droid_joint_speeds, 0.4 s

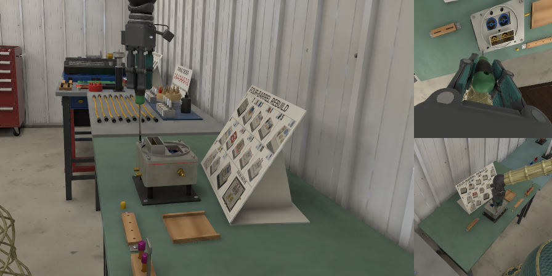R joints 144 6 53 106 -37 -61 67, 593 133 278, -1 -1 -100, -2 -100 1, 31. Torso joints 587. Base. Camera 1010 -857 413, -21 94 -26, 97 24 6

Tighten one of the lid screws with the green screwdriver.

[-0.36, 0.23, 0.40, -0.01, -0.46, -0.30, -1.83, 1.00, 0.000, 0.000, 0.000, 0.000]
